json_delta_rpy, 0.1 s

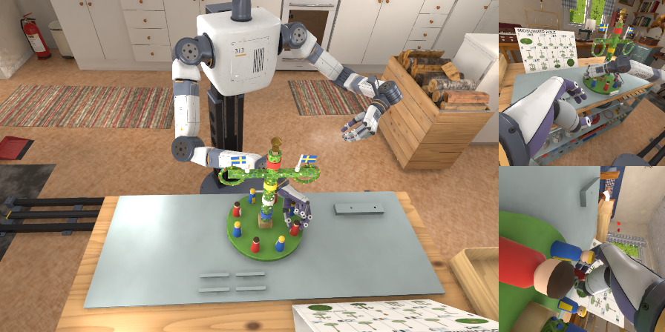R 681 -93 69, 68 -36 -64, 43 90 -5, 20, tips 15 28 125, 24 63 126, 6 62 126, -11 42 57, -22 41 51. L 493 229 215, -30 -65 -70, -84 53 -13, 36, tips 15 -21 125, 24 -73 125, 6 -72 125, -10 -40 66, -22 -39 59. Base. Camera 1055 -495 891, -60 34 -72, 45 89 4

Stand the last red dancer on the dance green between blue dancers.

{"right": {"grip": 0.29, "thumb": {"thumb_x": -0.1, "thumb_y": -3.1, "thumb_z": 0.1}, "index": {"index_x": 0.1, "index_y": 3.8, "index_z": 0.1}, "middle": {"middle_x": 0.0, "middle_y": 3.8, "middle_z": 0.2}}}
